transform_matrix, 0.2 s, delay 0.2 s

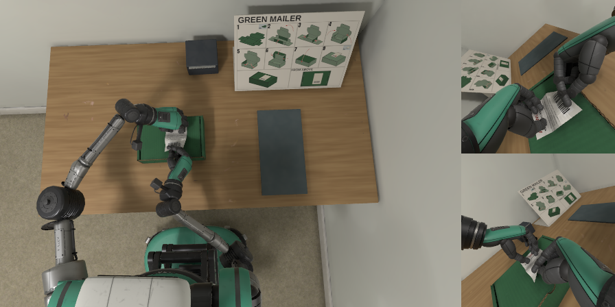R 538 2 906, 75 48 -45, 53 -85 -1, 0, tips 7 53 118, 19 41 120, 6 46 63, -10 43 57, -22 42 52. L 605 -11 888, 1 -1 -100, -3 100 -1, 16, tips 15 -31 124, 21 -62 125, 4 -61 125, -12 -64 122, -27 -65 109. Base. Camera 324 -196 1928, 18 -1 -98, -3 -100 0
right matrix: 0.389 0.533 0.752 0.538 0.234 -0.846 0.479 0.002 0.891 -0.011 -0.454 0.906; gripper: 0.000; thumb: 0.007 0.053 0.118; index: 0.019 0.041 0.120; middle: 0.006 0.046 0.063; ring: -0.010 0.043 0.057; little: -0.022 0.042 0.052
left matrix: -1.000 -0.026 0.006 0.605 -0.026 1.000 -0.008 -0.011 -0.006 -0.008 -1.000 0.888; gripper: 0.016; thumb: 0.015 -0.031 0.124; index: 0.021 -0.062 0.125; middle: 0.004 -0.061 0.125; ring: -0.012 -0.064 0.122; little: -0.027 -0.065 0.109
base: 0.000 0.000 0.000

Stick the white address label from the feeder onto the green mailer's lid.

right matrix: 0.389 0.534 0.750 0.538 0.237 -0.845 0.479 0.001 0.890 -0.008 -0.456 0.906; gripper: 0.006; thumb: 0.016 0.031 0.126; index: 0.015 0.063 0.127; middle: 0.006 0.044 0.071; ring: -0.010 0.040 0.066; little: -0.021 0.040 0.058
left matrix: -1.000 -0.026 0.004 0.605 -0.026 1.000 -0.004 -0.010 -0.004 -0.004 -1.000 0.883; gripper: 0.018; index: 0.021 -0.063 0.126; middle: 0.003 -0.065 0.126
